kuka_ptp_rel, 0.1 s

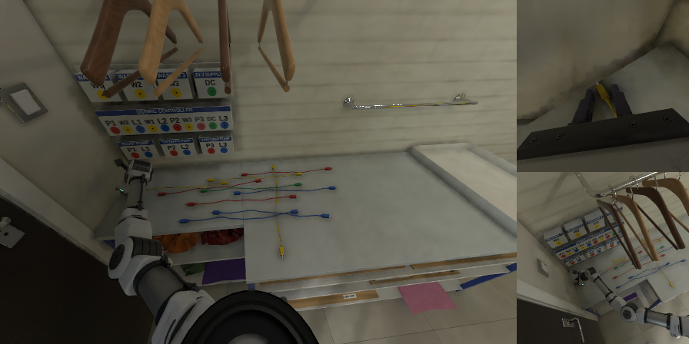R joints -56 68 62 48 -18 -69 -61, 853 535 21, 25 66 -71, 94 -35 1, 32. Torso joints 571. Base. Camera 253 -9 610, 74 -8 -67, -11 -99 0

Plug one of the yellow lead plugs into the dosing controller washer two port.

; hold
